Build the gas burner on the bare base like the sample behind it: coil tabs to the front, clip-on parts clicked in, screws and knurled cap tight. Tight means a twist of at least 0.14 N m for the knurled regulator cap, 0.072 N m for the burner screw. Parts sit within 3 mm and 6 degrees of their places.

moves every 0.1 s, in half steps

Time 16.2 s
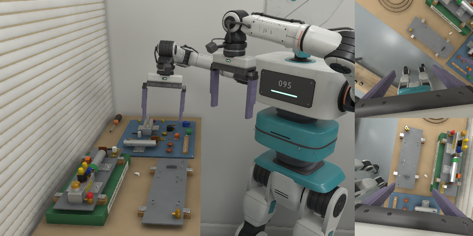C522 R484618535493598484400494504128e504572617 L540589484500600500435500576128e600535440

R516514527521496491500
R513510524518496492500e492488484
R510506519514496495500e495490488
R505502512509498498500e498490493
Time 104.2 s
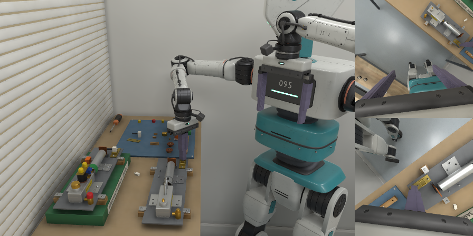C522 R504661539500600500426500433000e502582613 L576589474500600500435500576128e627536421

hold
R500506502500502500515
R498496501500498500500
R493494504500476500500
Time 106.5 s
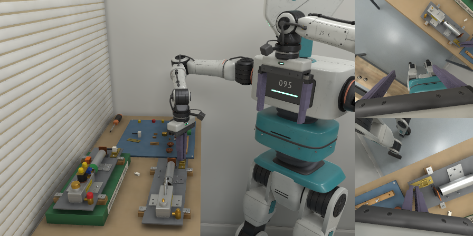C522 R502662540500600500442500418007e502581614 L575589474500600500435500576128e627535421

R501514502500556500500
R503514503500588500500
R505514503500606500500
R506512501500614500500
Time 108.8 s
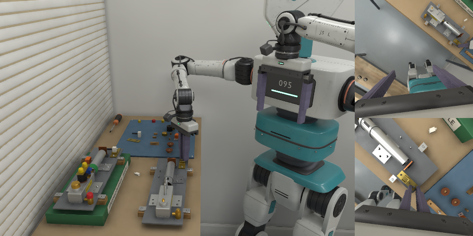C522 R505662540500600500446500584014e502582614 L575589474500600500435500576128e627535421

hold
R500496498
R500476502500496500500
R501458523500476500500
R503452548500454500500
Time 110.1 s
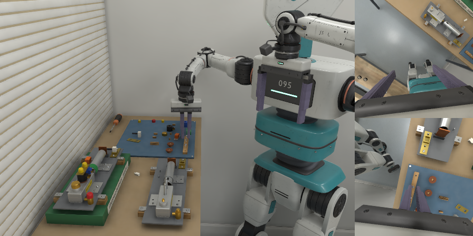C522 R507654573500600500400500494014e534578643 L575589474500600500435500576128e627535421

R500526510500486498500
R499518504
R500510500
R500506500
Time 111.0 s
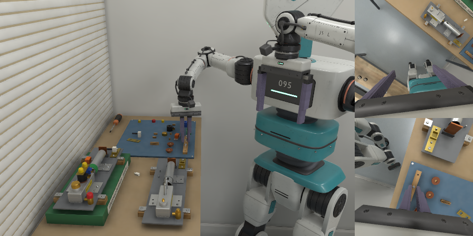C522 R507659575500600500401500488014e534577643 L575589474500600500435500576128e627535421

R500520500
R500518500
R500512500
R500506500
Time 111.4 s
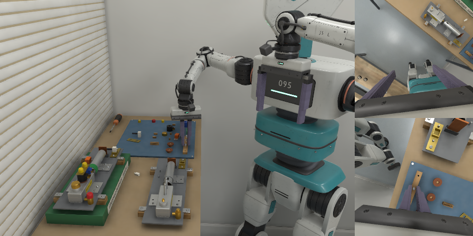C522 R507663575501600500401501488014e533577643 L575589474500600500435500576128e627535421

hold
hold
hold
R500500500500500502485
hold
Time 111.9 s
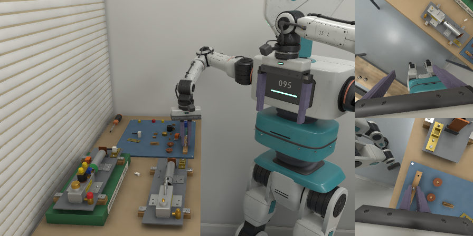C522 R507663575500600500401500488014e533577643 L575589474500600500435500576128e627535421

hold
hold
hold
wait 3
R499480498500494500500
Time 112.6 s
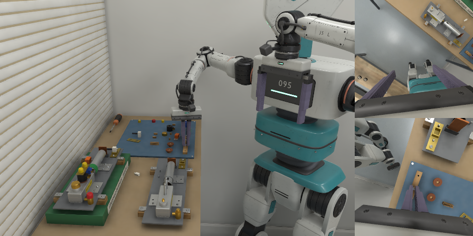C522 R507663575500600500401500488008e533577643 L575589474500600500435500576128e627536421

R498460491500484500500
R498452465502460500500
R496454437502434500500
R493462418500416498500
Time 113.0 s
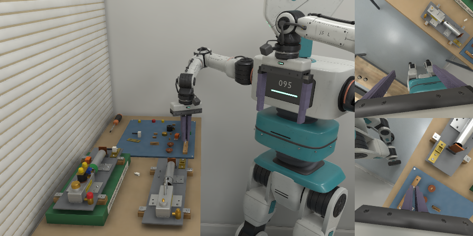C522 R507653567499600500408499460008e527577639 L575589474500600500435500576128e627535421

R492472412500406498500
R494478412500404500500
R494482414498404501500
R494484414498404500500e436498423 Le500500500
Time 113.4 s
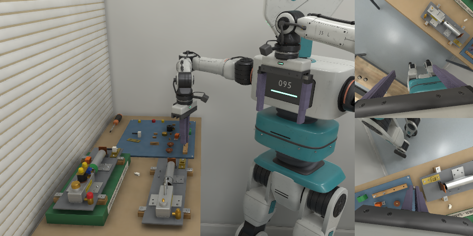C522 R505648548500600500457500410008e509579623 L575589474500600500435500576128e627535421

R495486417500402500500
R493484418500402502500
R493484418498404500500
R493484416498404500500
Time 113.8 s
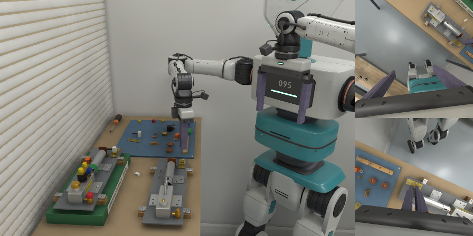C522 R504645530500600500529500404008e497579605 L575589474500600500435500576128e627535421

R494486412498402500500e470490413 Le500500500
R494490406498402500500
R492500404498406500500
R494524422498424501500
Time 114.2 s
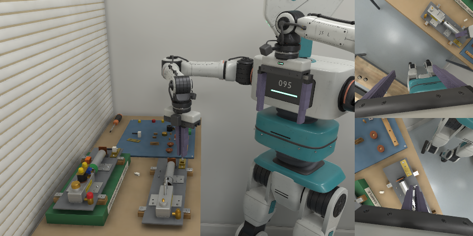C522 R503643510501600501585500447008e492578584 L575589474500600500435500576128e627535421

R496546448498446501500
R498552475498470501500
R498546491
R500534500
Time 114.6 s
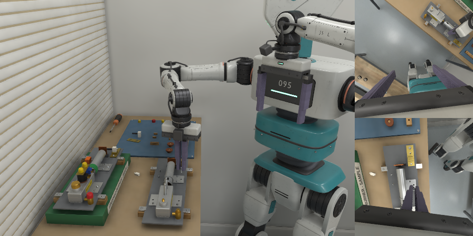C522 R502653503500600500596500471008e491582577 L575589474500600500435500576128e627535421

R500524502
R500512500
R500506500
hold
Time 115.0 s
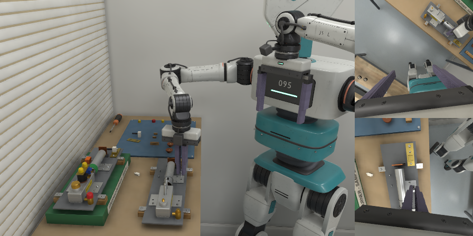C522 R502656503500600499596500471008e491584577 L575589474500600500435500576128e627535421

hold
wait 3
R500506500
R498510500
R498510500
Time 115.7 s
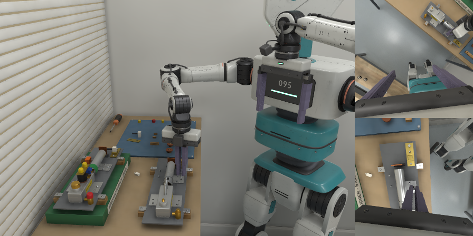C522 R502657503500600500596500471008e491584577 L575589474500600500435500576128e627535421

R500508498e499494494
R502508499502500500500e499496496
R500508500
R500514500
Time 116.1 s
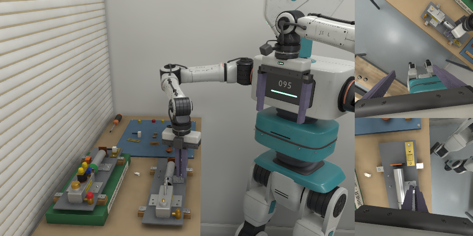C522 R502659503500600500596500471008e491584576 L575589474500600500435500576128e627535421

R500518500
R500514500
R500508500
hold
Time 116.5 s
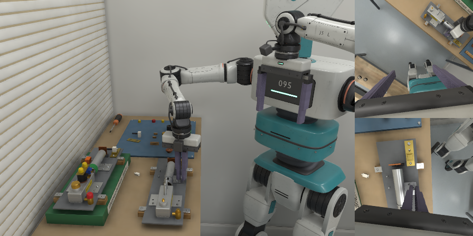C522 R502662503500600500596500471008e491585576 L575589474500600500435500576128e627536421

hold
R500502500498536500500
R500502500498576500500
R500502500500598500500
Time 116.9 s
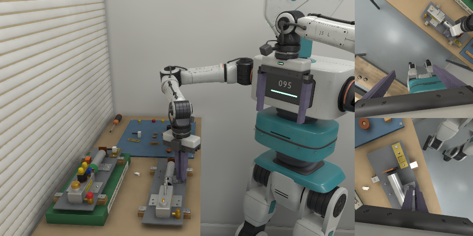C522 R502662503500600500579500439008e491586577 L575589474500600500435500576128e627536421

R500504500500608500500e500500500
R500504500500614500500
R500504500500614500500
R500504500500614500500
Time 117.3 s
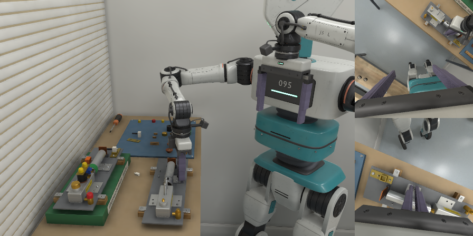C522 R502662503500600500507500400008e491587577 L575589474500600500435500576128e627535421

R500504500498614500500
R500504500498614500500e501506502
R500504500500614500500
R500504498500614498500
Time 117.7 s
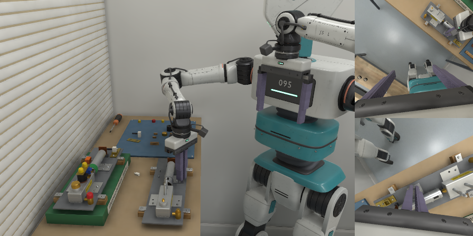C522 R502662503500600500430500429008e492588577 L575589474500600500435500576128e627535421

R500502498500614498500e500504500
R500502498500614500500
R500504498500614500500
R500502498500614500500
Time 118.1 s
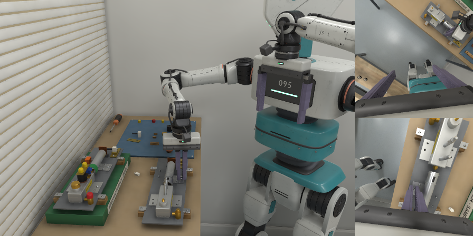C522 R502662503500600500400500506008e492590577 L575589474500600500435500576128e627535421

R500502498500614500500e500504500
R500502498498614500500
R500502498498614500500
R500502498500614500500
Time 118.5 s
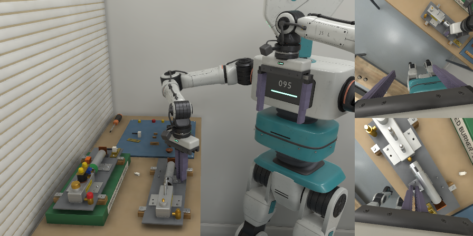C522 R502662503500600500438500579008e492591577 L575589474500600500435500576128e627536421

R500502498500614500500e501504496
R500502498500614500500
R500502500498614500500
R500502500498614500500
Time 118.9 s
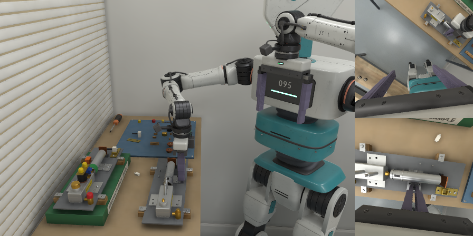C522 R502662503500600500519500598008e492593577 L575589474500600500435500576128e627535421

R500502500500612500500
R500502500500602500500e501502496
R500502500500588500500
R500502500500554500500
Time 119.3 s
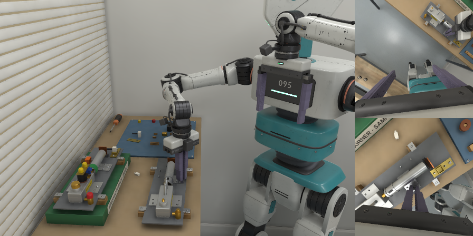C522 R502662503500600500578500563008e493594577 L575589474500600500435500576128e627535421

hold
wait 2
R500502500500498500510
R500502500500498500507
hold
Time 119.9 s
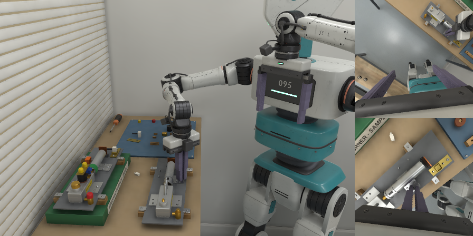C522 R502662503500600500580500560008e493594577 L575589474500600500435500576128e627535421

hold
R500502500500500500500
hold
R500496500
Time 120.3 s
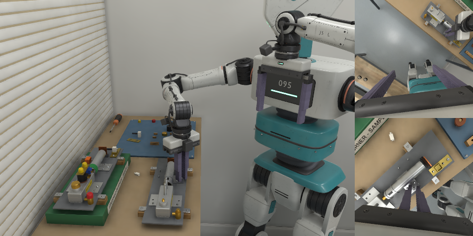C522 R502662503500600500580500560015e493594577 L575589474500600500435500576128e627535421

R500486500
R498484500
hold
R500498500
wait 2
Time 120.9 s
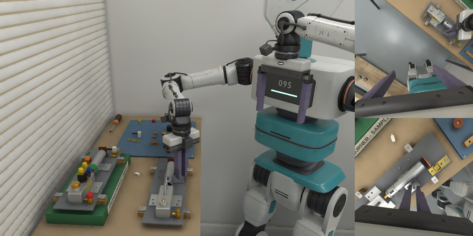C522 R502660503500600500580500560015e492594577 L575589474500600500435500576128e627535421

R500500500500462500485
R500502500500422500500
R500502500500400500500
R500500500500392500500
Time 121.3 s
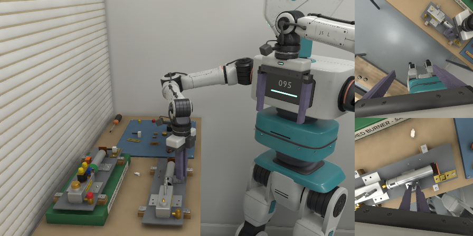C522 R502660503500600500543500590015e492593577 L575589474500600500435500576128e627535421

R500500500500386500500e498488500
R500500502500384500500
R500500500500384500500
R500500500502384500500
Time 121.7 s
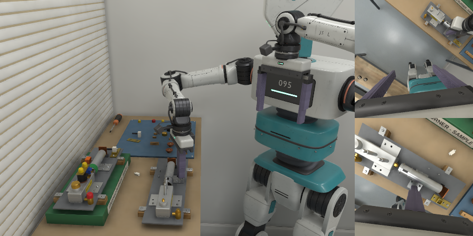C522 R502660503500600500460500592000e492591578 L575589474500600500435500576128e627535421

R500500500502384500500e498492500
R500500500500386500500
R500500500500386500500
R500500500500384500500e498490500
